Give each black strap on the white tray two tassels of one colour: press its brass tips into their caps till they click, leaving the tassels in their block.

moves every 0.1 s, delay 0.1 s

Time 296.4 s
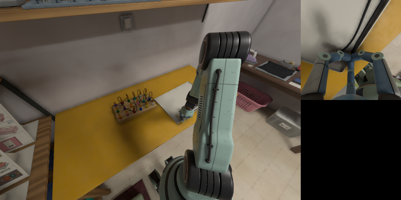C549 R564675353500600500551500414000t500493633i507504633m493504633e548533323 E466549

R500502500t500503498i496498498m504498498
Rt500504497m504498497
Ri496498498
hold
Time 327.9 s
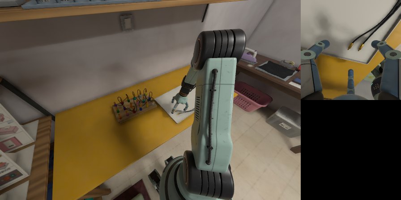C549 R551663371490599497533500406110t500435647i554531647m447531646e543532322 E466549

Rt500507500i491494500m511494500
Rt500508500i490494500m510494499
Rt500509500i490494497m510494494
Rt500509500i490494493m510494490
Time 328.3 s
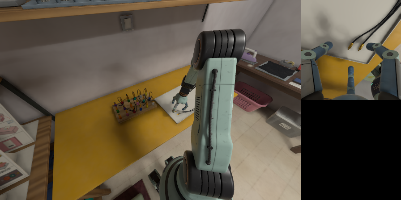C549 R551663371490599497533500406084t500444647i542524647m460523646e543532322 E466549

Rt500508500i490494489m511494488
Rt500510496i489494488m510494491
Rt500512492i490495492m510494495
Rt500512489i490495496m509495498
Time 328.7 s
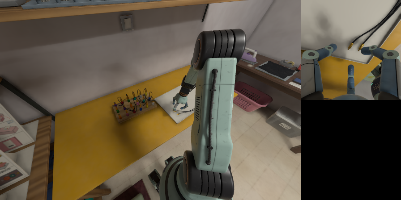C549 R551663371490599497533500406059t500454646i530517636m473516634e543532322 E466549

Rt500512489i491495499m510494499
Rt500510493i490494500m504498500
Rt500508497i496497500m504498500
Rt500506499i496497500m503498500
